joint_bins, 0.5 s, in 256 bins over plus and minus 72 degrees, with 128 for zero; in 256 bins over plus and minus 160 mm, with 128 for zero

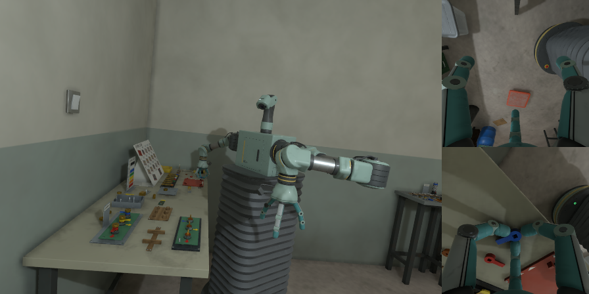R joints 89 128 -116 77 -104 75 32, -33 -738 -1, 0 0 -100, 26 97 0, 22, tips 0 -18 132, 17 9 132, -17 10 132. L joints 74 90 -69 131 -125 115 -83, 301 422 151, 0 0 -100, 7 -100 0, 142, tips 0 82 147, 71 -41 147, -71 -41 147. Torso joints 342. Base. Camera 954 973 488, -55 -83 -11, -83 54 11

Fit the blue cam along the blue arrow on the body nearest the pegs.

128 128 128 128 128 128 128 4 128 131 125 123 125 125 132 126 125 128 128 128 128 128 128 128 255 128 128 128 128 128 128 128 128 128 128 128 128 128
